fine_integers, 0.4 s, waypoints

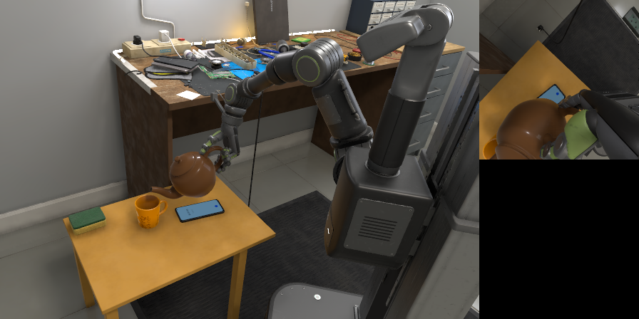R 466 -283 201, 57 58 -58, -48 -34 -81, 71, tips 16 12 114, 27 98 110, 5 101 114, -12 48 56, -26 45 51. Camera 249 676 824, 11 -84 -53, -98 -18 8
46558,-28293,20126,-20064,9472,-3736,7147,1633,1186,11375,2660,9791,11040,531,10115,11404,-1194,4825,5556,-2595,4536,5098

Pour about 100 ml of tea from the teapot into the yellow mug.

46789,-28189,20939,-20234,9579,-3666,5749,1915,4708,10571,2062,7888,11341,1025,7427,11399,-1197,4739,5592,-2586,4536,5091
